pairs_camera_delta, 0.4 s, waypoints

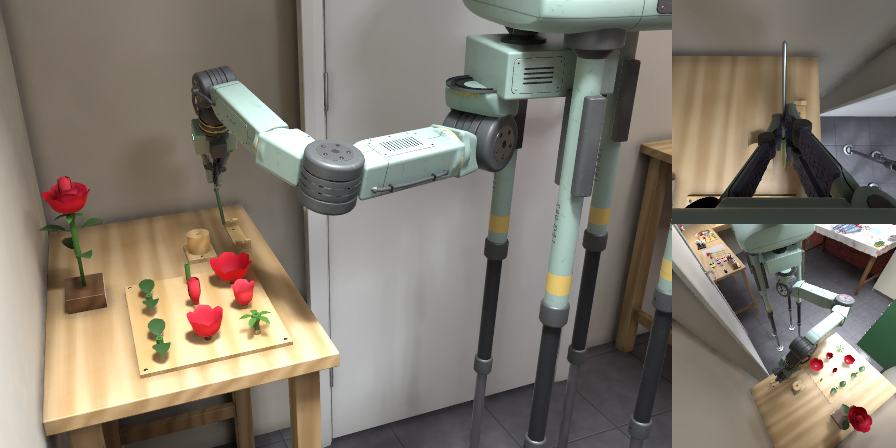R -265 -107 1439, -16 62 77, 94 -16 32, 3. Base. Camera 635, -1 -91 -41

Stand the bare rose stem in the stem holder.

position x=-10 y=-14 z=-52 rotation rx=+23.6 ry=-4.1 rz=+8.2 grip=-2 | base forward=+0 left=+0 turn_left=+0.0
